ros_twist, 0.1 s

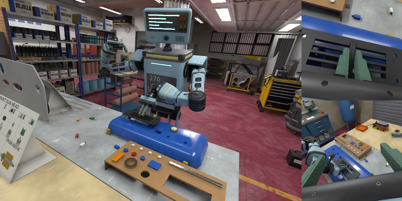R 345 -220 451, 57 77 -29, 81 -58 5, 110. L 411 43 79, 73 0 -68, 1 -100 0, 12. Base. Camera 1153 510 479, -83 -46 -33, -50 86 8

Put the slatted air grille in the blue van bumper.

right_twist: {linear: {x: 0.000, y: 0.000, z: 0.000}, angular: {x: 0.00, y: 0.00, z: 0.00}}
right_gripper: {position: 0.110}
left_twist: {linear: {x: -0.051, y: -0.070, z: -0.032}, angular: {x: 0.00, y: 0.00, z: 0.00}}
left_gripper: {position: 0.000}
cmd_vel: {linear: {x: 0.000, y: 0.000}, angular: {z: 0.00}}
